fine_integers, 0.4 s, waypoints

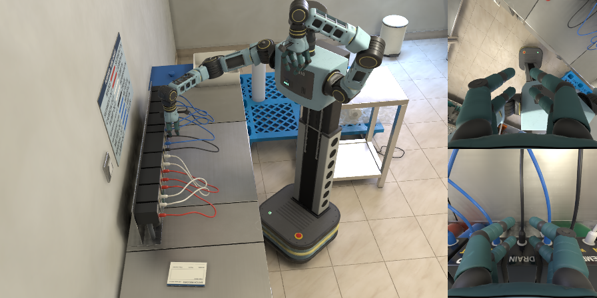R 590 -352 1050, 0 0 -100, 61 79 0, 21, tips 19 -19 131, 19 18 131, -19 19 131, -19 -19 131. L 317 156 1500, 0 0 -100, 0 -100 0, 22, tips 19 19 131, 19 -19 131, -19 -19 131, -19 19 132. Base. Camera 1377 1049 2325, -46 -59 -67, -76 65 -6
59048,-35237,105026,-10127,-29719,-4,2103,1868,-1874,13120,1857,1850,13130,-1857,1912,13134,-1857,-1859,13125,31669,15626,149996,31404,44,-35,2156,1860,1881,13109,1857,-1895,13111,-1857,-1942,13133,-1857,1936,13151,0,0,0

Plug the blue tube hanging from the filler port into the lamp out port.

59438,-35665,102730,-10129,-29763,-9,2190,1868,-1943,13172,1857,1885,13140,-1857,1947,13144,-1857,-1921,13146,31705,15595,149991,31402,45,-42,2198,1860,1921,13160,1857,-1946,13124,-1857,-1938,13137,-1857,1932,13155,-6,-2,-1
